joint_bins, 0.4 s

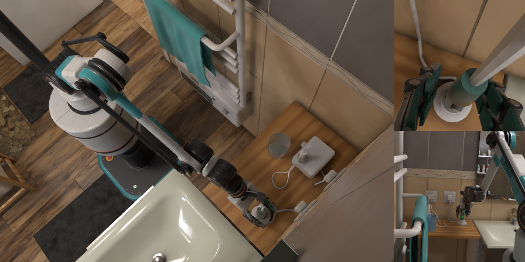R joints 78 50 142 -2 49 5, 202 -807 82, 9 -64 -76, -99 -14 0, 58. Torso joints 186. Camera 65 -864 1316, 14 34 -93, 72 -68 -14

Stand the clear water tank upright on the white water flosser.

128 104 128 129 128 128 132 128
